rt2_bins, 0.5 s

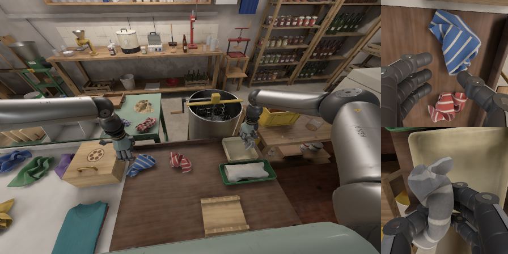R 601 -421 149, 0 -15 -99, 0 99 -15, 2, tips 0 -10 144, 23 1 145, 0 10 147, -23 1 145. L 531 271 196, -1 1 -100, 100 0 -1, 32, tips 0 26 145, 23 -24 147, 0 -24 147, -23 -24 146. Base. Camera 136 -9 785, 68 -8 -73, -11 -99 0

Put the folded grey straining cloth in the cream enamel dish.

0 132 96 95 98 129 130 255 128 128 128 128 128 128 128 128 128 128 128 128 128 128 128 128 128 128 190 128 128 128 128 128 128 128 128 128 128 128 128 128 128 128
